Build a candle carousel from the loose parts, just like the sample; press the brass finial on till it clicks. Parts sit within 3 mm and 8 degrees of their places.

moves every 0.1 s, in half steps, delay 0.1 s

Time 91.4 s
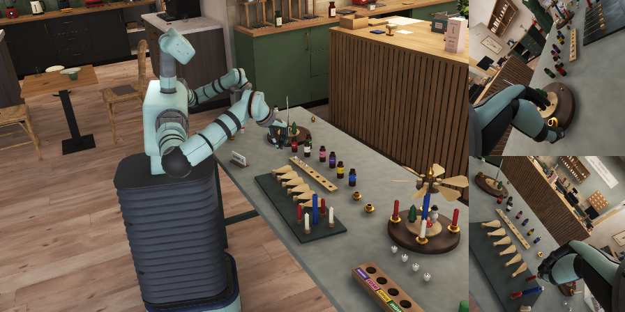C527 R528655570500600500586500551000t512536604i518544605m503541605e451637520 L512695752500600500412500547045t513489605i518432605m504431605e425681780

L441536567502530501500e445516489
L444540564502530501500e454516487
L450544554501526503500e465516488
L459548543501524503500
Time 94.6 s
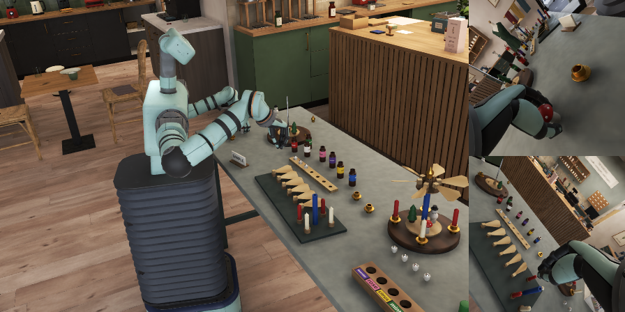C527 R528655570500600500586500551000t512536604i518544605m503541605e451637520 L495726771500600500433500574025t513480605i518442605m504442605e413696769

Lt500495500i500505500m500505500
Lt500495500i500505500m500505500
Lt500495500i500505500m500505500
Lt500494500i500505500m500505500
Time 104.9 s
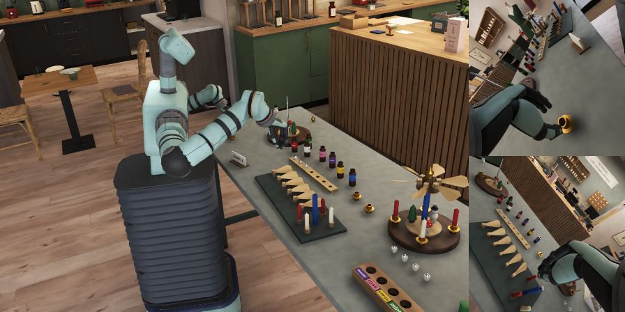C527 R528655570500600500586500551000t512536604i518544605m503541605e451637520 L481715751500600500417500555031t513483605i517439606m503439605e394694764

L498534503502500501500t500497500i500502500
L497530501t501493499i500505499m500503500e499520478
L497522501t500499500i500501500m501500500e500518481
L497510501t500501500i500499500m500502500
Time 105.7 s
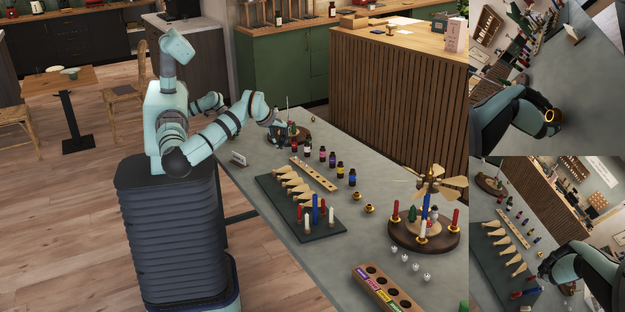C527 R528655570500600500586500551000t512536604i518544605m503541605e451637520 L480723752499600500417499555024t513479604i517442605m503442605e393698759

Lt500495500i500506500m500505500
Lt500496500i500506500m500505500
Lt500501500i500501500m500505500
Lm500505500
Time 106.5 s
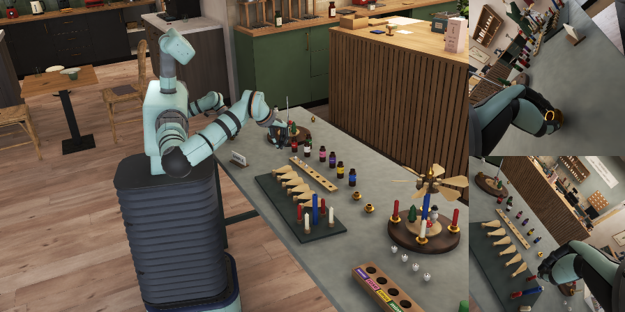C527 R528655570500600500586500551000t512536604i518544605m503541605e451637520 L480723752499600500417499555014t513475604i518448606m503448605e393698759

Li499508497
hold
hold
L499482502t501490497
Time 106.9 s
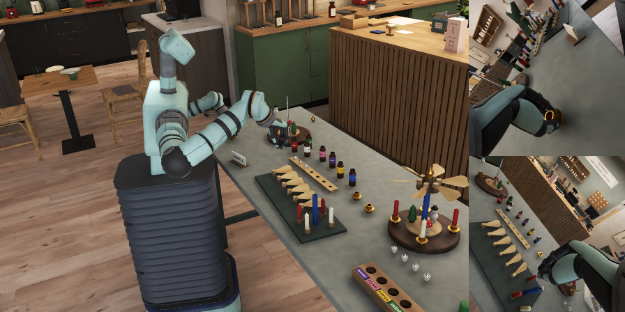C527 R528655570500600500586500551000t512536604i518544605m503541605e451637520 L480723752499600500417499555014t513475604i517448605m503448605e393698759

L502466501t501489497
L513450506500496500500
L527438510498494499500i500509497m501503499e535472543
L550438515498494499500t501487497i500510497e556472549
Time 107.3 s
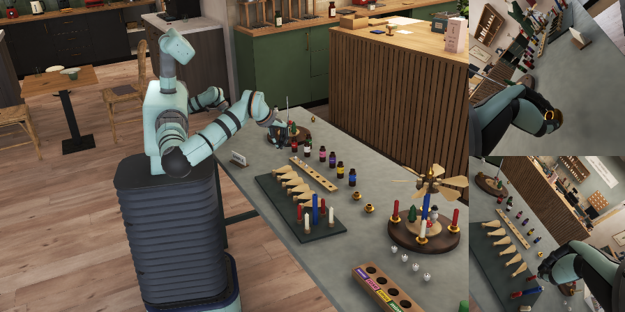C527 R528655570500600500586500551000t512536604i518544605m503541605e451637520 L484713753500600500415499553014t513475604i517448605m503448605e397693766

L570442520500494500500t501486496m500504499e576468552
L584450524500492500500e587470545
L590460526501492498500e592474534
L595468526501492498500e594480523
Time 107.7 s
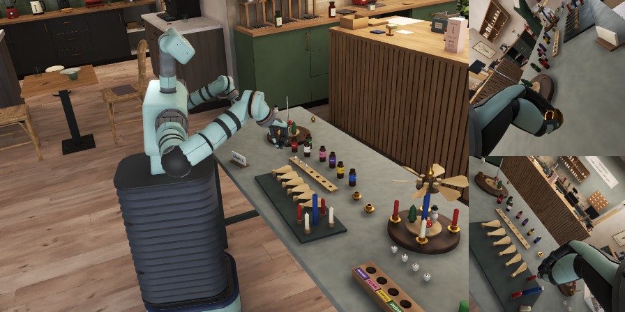C527 R528655570500600500586500551000t512536604i518544605m503541605e451637520 L502703758499600500413499549013t513475604i518448606m503448605e416686777

L596474527499492497500e595484515
L597480526499492497500e594488505
L598486524501492498500e594492493
L599492522501492498500e595494484
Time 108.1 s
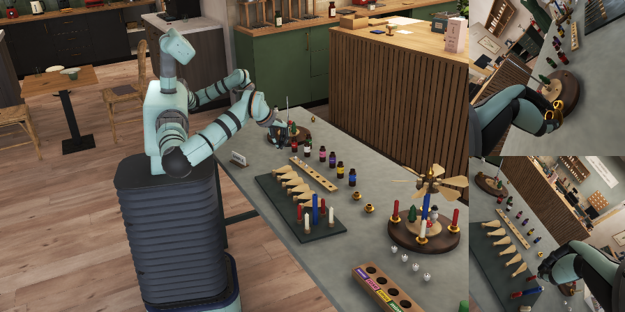C527 R528655570500600500586500551000t512536604i518544605m503541605e451637520 L524699764499600499410499543013t513474604i518448606m503448605e437682779

L600498520501492498500e595496477
L602504519502492497500e595496470
L602510514502492497500e593494461
L599518508501492498500e591494453
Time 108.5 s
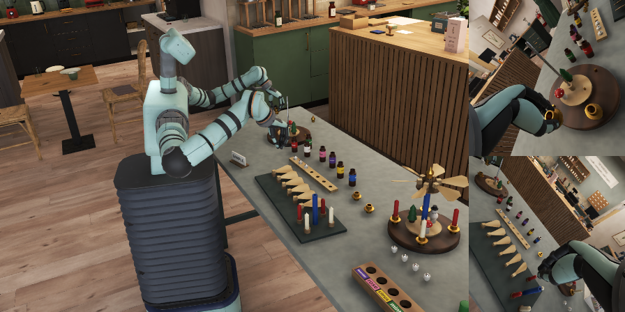C527 R528655570500600500586500551000t512536604i518544605m503541605e451637520 L546700769499600499407499538013t513474604i518448606m503448605e458680773

L591526502501494498500
L571532492502494497500
L547536485
L524534480501496498500
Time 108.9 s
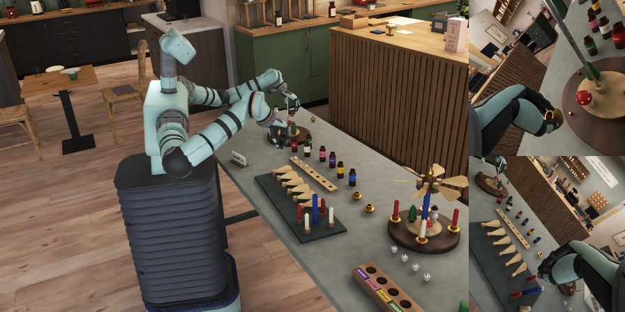C527 R528655570500600500586500551000t512536604i518544605m503541605e451637520 L563706769500600499406500533013t513474604i518448606m503448605e472679765

L508532479
L498526480501498498500
L493518484
L495508492
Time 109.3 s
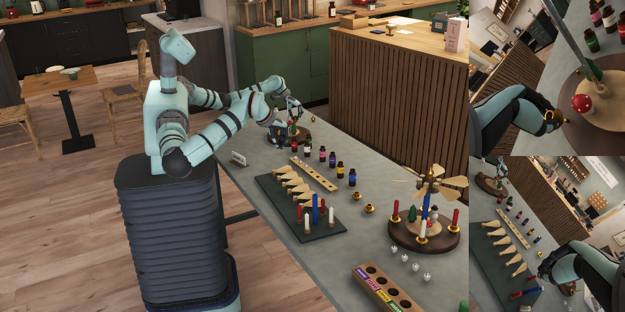C527 R528655570500600500586500551000t512536604i518544605m503541605e451637520 L564713764500600500405500532013t513474604i518448606m503448605e472682762

hold
L497498498
hold
hold
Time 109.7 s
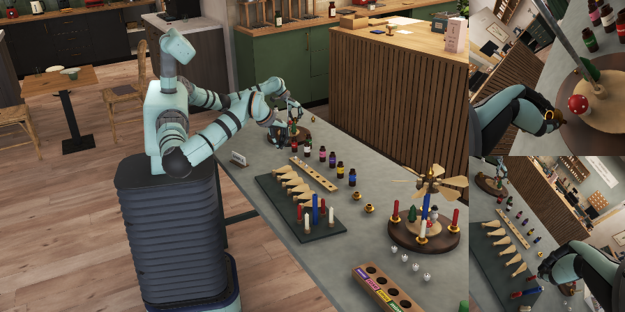C527 R528655570500600500586500551000t512536604i518544605m503541605e451637520 L563713764500600500405500532013t513474604i518448606m503448605e471682762

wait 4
L498498499
L498504499
L497506498
L497508498
L497508501t502487496i499511496m501505498
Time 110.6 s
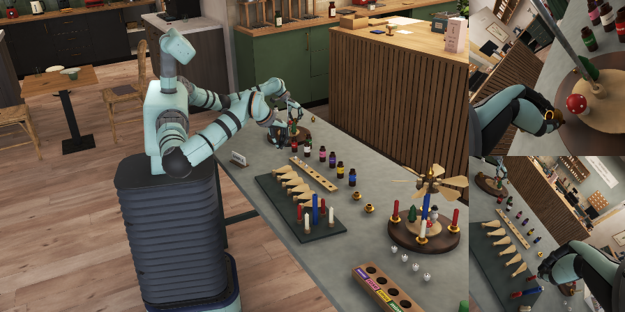C527 R528655570500600500586500551000t512536604i518544605m503541605e451637520 L563715764500600500405500532013t513474604i518448606m503448605e471683762

L497508501
L497506501
L497506501
L498508499
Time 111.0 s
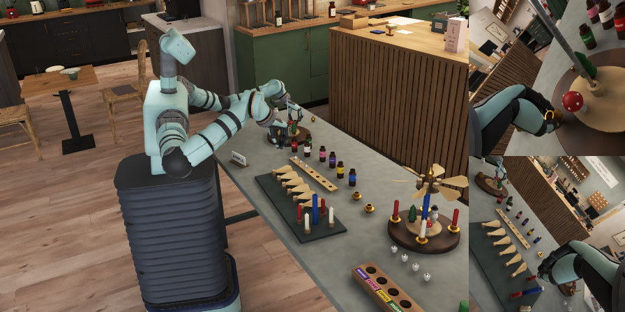C527 R528655570500600500586500551000t512536604i518544605m503541605e451637520 L563717764500600500405500532013t513475604i518449605m504449605e471684761

hold
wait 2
Lt500492498i499506498m500502499
Lt500499500i500501500m500501500
Lt500501500i500499500m500499500
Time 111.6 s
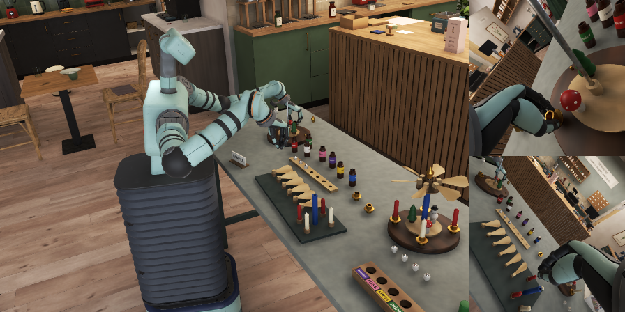C527 R528655570500600500586500551000t512536604i518544605m503541605e451637520 L563718764500600500405500532014t513475605i518449605m503449605e471684761

Lt500501500i500498500m500498500
Lt500502500i500498500m500497500
Lt500502500i500497500m500497500
Lt500504500i500493500m500495500
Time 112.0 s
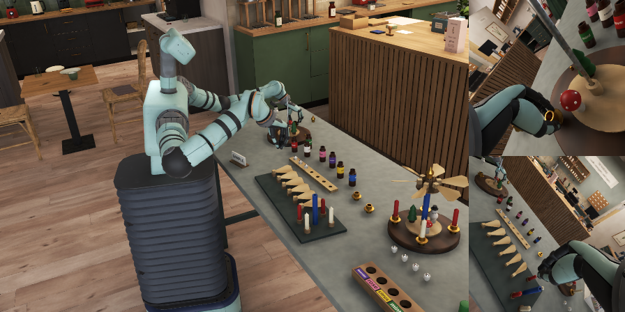C527 R528655570500600500586500551000t512536604i518544605m503541605e451637520 L563718764500600500405500532020t513478605i518446605m503445605e471684761

Lt500502500i500493500
L499498502i500494500
Li500499500m500497500
Li500501500
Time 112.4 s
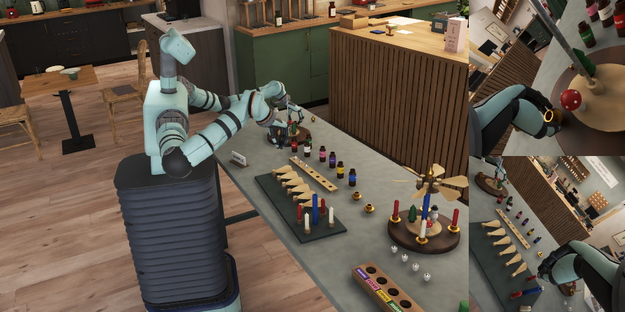C527 R528655570500600500586500551000t512536604i518544605m503541605e451637520 L563718764500600500405500532026t513480605i518440605m503442605e471684761

L497494501
L497488501
L497476501m500501500
L496466502500496500500t500504500i500496500m500497500
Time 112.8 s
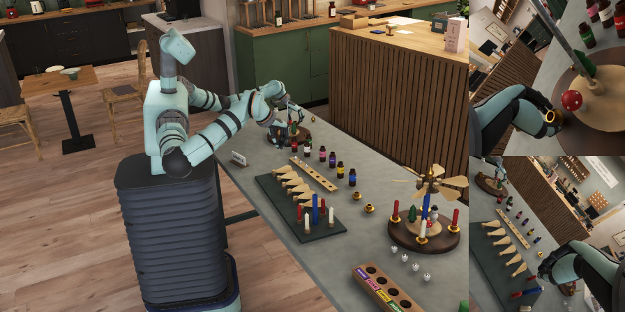C527 R528655570500600500586500551000t512536604i518544605m503541605e451637520 L563716764500600500405500532026t513480605i518441605m503441605e471683762

L495462508500492500500t500508500i500492500m500493500
L491460522500486500500
L483458546498478499500
L476460568500474500500
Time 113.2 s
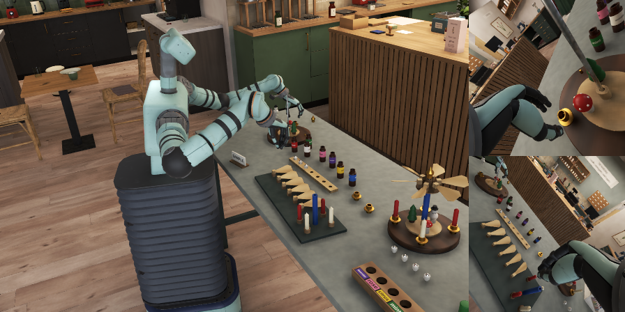C527 R528655569500600500586500551000t512536604i518544605m503541605e451637520 L561708769500600500402500521040t513487605i518434605m503434605e469681765

L471464583500470500500
L468472593500466500500
L468478596500466500500
L468484596500466500500
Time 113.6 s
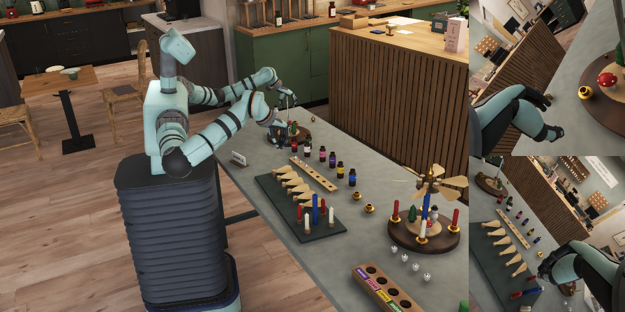C527 R528655570500600500586500551000t512536604i518544605m503541605e451637520 L555702789500600499400500497041t513488605i518433605m503434605e463676772

L467490595500466500500
L466498596502466501500
L467506595502468501500
L469512587503470499500
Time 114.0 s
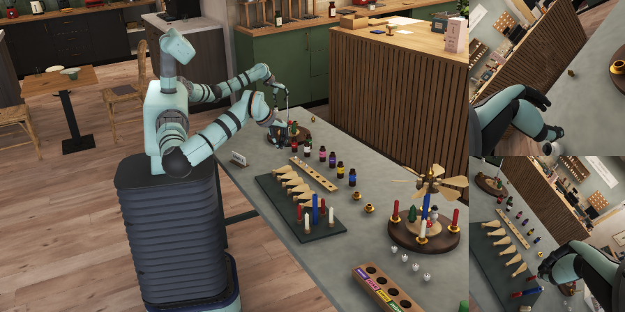C527 R528655570500600500586500551000t512536604i518544605m503541605e451637520 L547702813500600499405500469041t513488605i518433605m503434605e460672776

L475522570503474499500
L481526549502478501500
L489524526500486500500
L496518510500492500500
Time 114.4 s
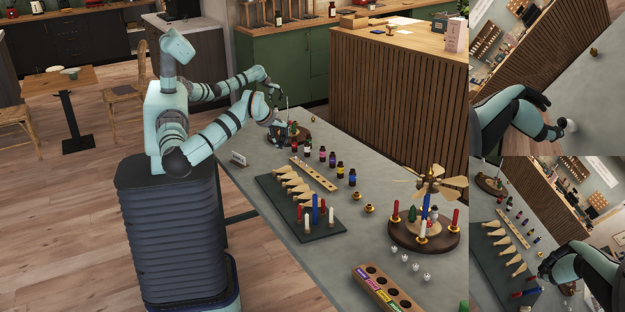C527 R528655570500600500586500551000t512536604i518544605m503541605e451637520 L543708822500600499410500456041t513488605i518433605m503434605e459672776

hold
hold
hold
L497498498
hold
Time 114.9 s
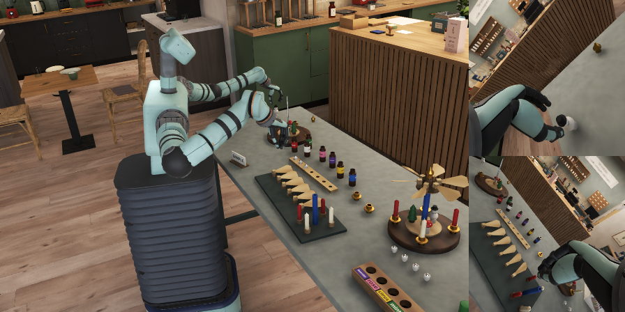C527 R528655570500600500586500551000t512536604i518544605m503541605e451637520 L544709822500600499411500455041t513488605i518433605m503434605e460672776

hold
L498510499501500498500t500497500i500502500m500501500
L498524496503500499500t500496500
L498536496t500491499i500505500m500502500
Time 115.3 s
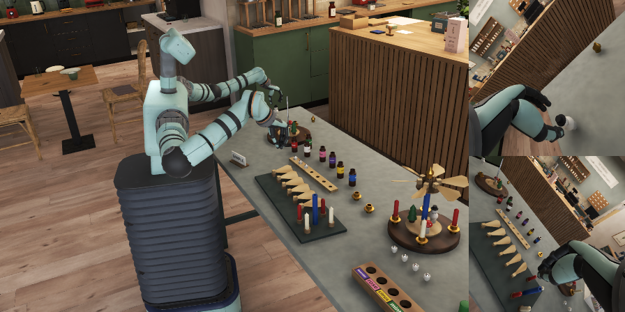C527 R528655570500600500586500551000t512536604i518544605m503541605e451637520 L543712822500600500411500455039t513486605i518434605m503434605e459674776

L498544499t500498500i500501500m500500501
L497546501t500494499i500504500m500503500
L498544499t500503500i500501500m500502500
L498538499
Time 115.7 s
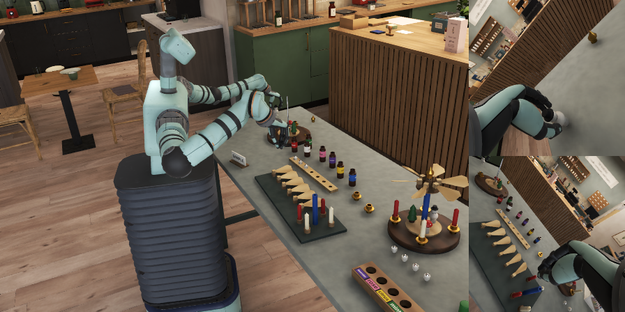C527 R528655570500600500586500551000t512536604i518544605m503541605e451637520 L543721822500600500411500455032t513481604i518437605m503436605e460677773

L498526499i500499500
L497512498
hold
hold
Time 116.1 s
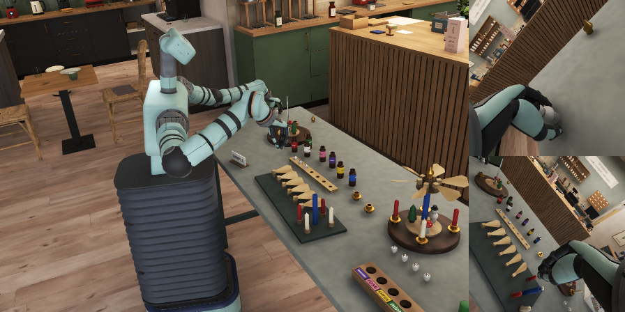C527 R528655570500600500586500551000t512536604i518544605m503541605e451637520 L543727822500600500411500455034t513484604i518437605m503437605e461678773

Lt500497500i500503500m500503500
Lt500495500i500505500m500505500
Li500505500m500505500
Lt500496500i500505500m500505500
L498496499t500496500i500505500m500505500
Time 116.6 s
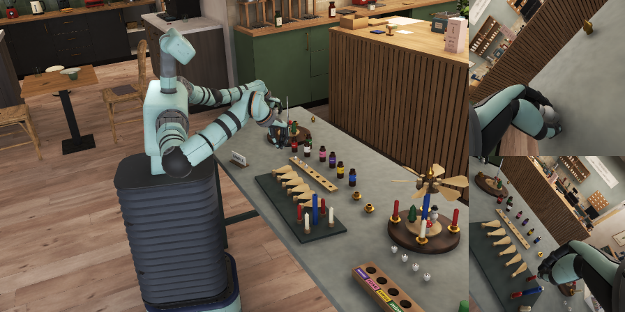C527 R528655570500600500586500551000t512536604i518544605m503541605e451637520 L543727822500600501411500455026t513480604i518442605m503441605e461678773

Lt500496500i500506500m500505500
Lt500496500i500506500m500505500
Lt500496500i500506500m500505500
Lt500496500i500506500m500505500
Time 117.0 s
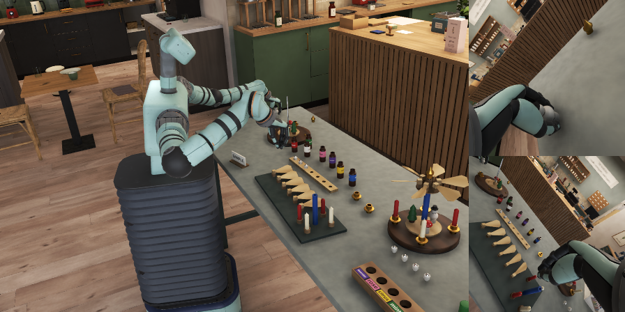C527 R528655570500600500586500551000t512536604i518544605m503541605e451637520 L543727822500600501411500455016t513476604i518448606m503447605e461678773

Lt499500500i500503500m500505500
Lt500499500m500501500
Lt500493498i499505498m500501499
Lt501487496i499508497m500502498
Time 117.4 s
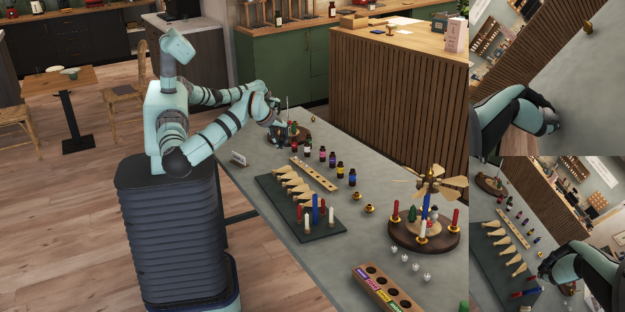C527 R528655570500600500586500551000t512536604i518544605m503541605e451637520 L543726822500600501411500455013t513476605i518451606m503450606e461678773

Li499507497
Lt501489497m500504499
Li500507498
hold
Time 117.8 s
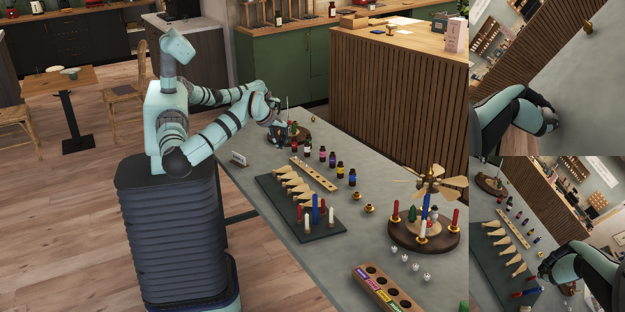C527 R528655570500600500586500551000t512536604i518544605m503541605e451637520 L543727822500600501411500455010t513474604i517452605m503450605e461678773

Lm501504498
hold
L498494499t501489497i499508497
L498480499500502500500t501488497
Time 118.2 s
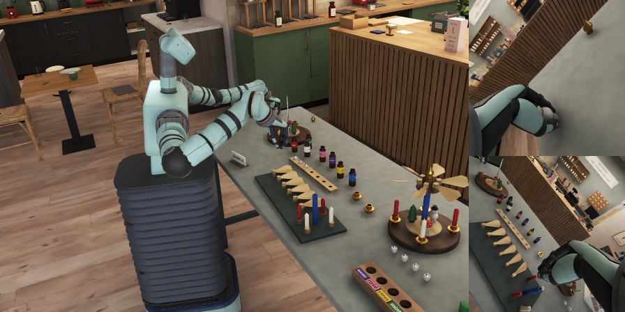C527 R528655570500600500586500551000t512536604i518544605m503541605e451637520 L543727822500600501411500455010t513474604i518452606m504450605e461678773

L498462496500508500500
L495444485500518500500t502487496m500505498
L491432473500526500500i499508497
L485430455498532499500t502486496i499509497
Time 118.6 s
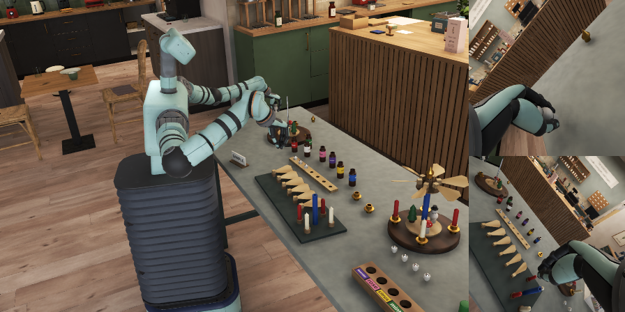C527 R528655570500600500586500551000t512536604i518544605m503541605e451637520 L543718820500600501407500464010t513474604i518452605m504450605e458676775

L483434437498534499500t502485495i499510496
L481444425499536502500
L482454416499536502500
L482464411497536501500e477510502
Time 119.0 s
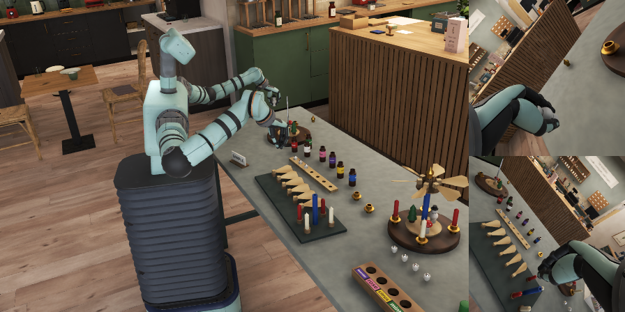C527 R528655570500600500586500551000t512536604i518544605m503541605e451637520 L540705806500600501401500489009t513473604i518452605m503450605e450677778

L480472407497536501500e482512498
L481480406497538501500
L483484407497538501500
L486490406497536501500
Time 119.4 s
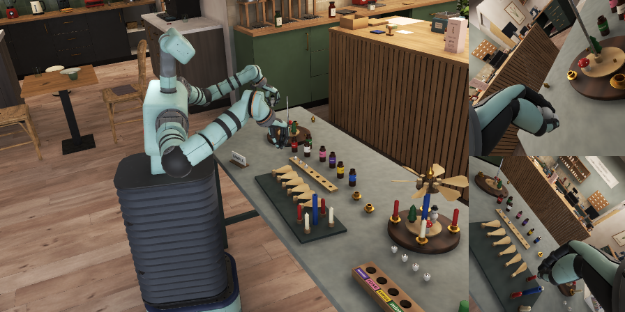C527 R528655570500600500586500551000t512536604i518544605m503541605e451637520 L537700786500600501401500516009t513473604i518452605m503450605e446679778

L488496403497536501500
L490504404497536501500
L494510404497536501500e518522483
L500516406497538501500e527526476
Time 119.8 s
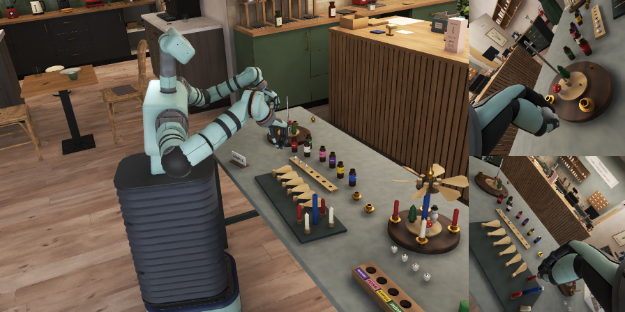C527 R528655570500600500586500551000t512536604i518544605m503541605e451637520 L535700765500600501409500542009t513473604i518452605m503450605e447682776

L506524412500536500500e531524472
L513532426500532500500e534524469
L520536442497530501500
L523536463497524501500
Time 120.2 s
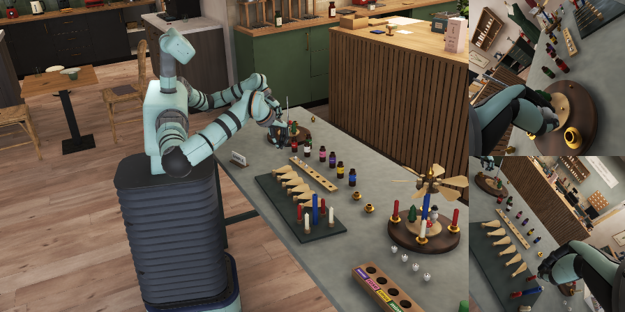C527 R528655570500600500586500551000t512536604i518544605m503541605e451637520 L538707747500600500423500564009t513473604i518452605m503450605e454687770

L524532480500518500500
L520526491501514498500
L514518500501510498500
L506506501
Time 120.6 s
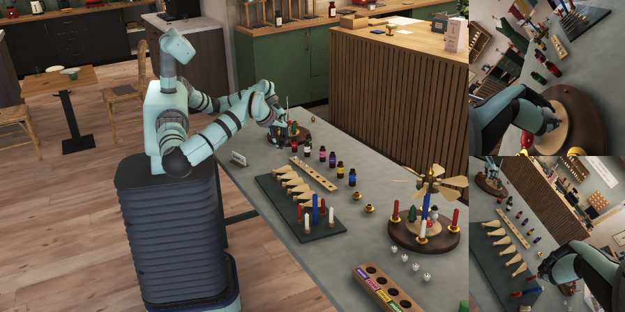C527 R528655570500600500586500551000t512536604i518544605m503541605e451637520 L543714743500600500432500574009t513473604i518452605m503450605e460688766

L500500500
L497498501498500499500
hold
L497496501500500500500
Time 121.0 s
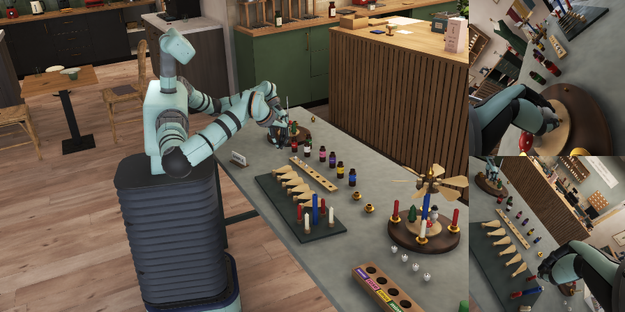C527 R528655570500600500586500551000t512536604i518544605m503541605e451637520 L544714743500600500433500575009t513473604i518452605m503450605e460689766

hold
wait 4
L497500501498500499500
L496504500496500495500
L496506500494500494500
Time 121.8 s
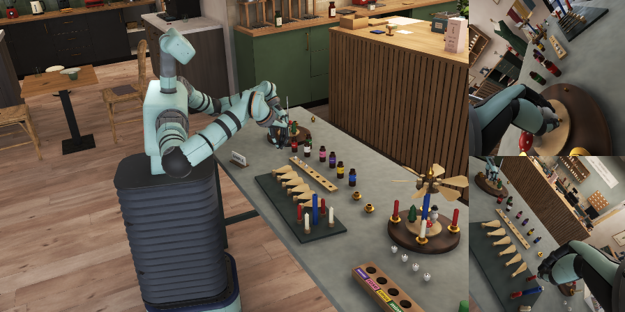C527 R528655570500600500586500551000t512536604i518544605m503541605e451637520 L543715743501600499433502575009t513473604i518452605m503450605e459689765

L496508500
L496510500
L497508501
L500508500
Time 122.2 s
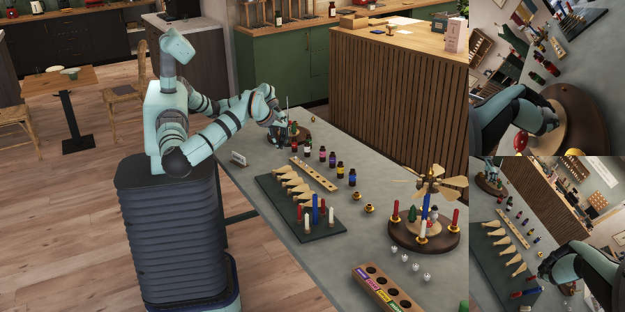C527 R528655570500600500586500551000t512536604i518544605m503541605e451637520 L543717743503600497433504574009t513473604i518452605m503450605e458691765

L500508500
L497506501
hold
hold
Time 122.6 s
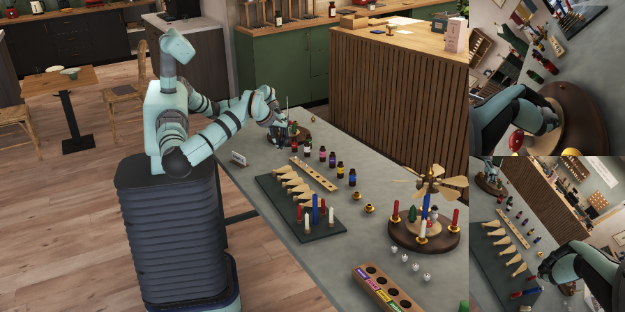C527 R528655570500600500586500551000t512536604i518544605m503541605e451637520 L543719743503600497433504574009t513473604i518452605m503450605e457692764

R486496477500508500500 L499496497500492500500
R476494452500516500500 L500496496500484500500
R466494427500524500500 L499496494500488500500
R459494408500530500500 Lt501489497i499507497
